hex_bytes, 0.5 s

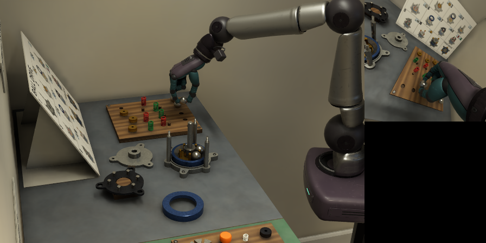R 22 773 1562, 1 100 -1, -99 0 -17, 11, tips 15 28 124, 15 63 125, 7 44 65, -10 41 57, -21 40 52. Base. Camera 844, 1 48 88, 100 -3 0

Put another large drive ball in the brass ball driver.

D0F8285AF8488558DEFFF80080080080080080080180D7F98038177F9800800800800800800
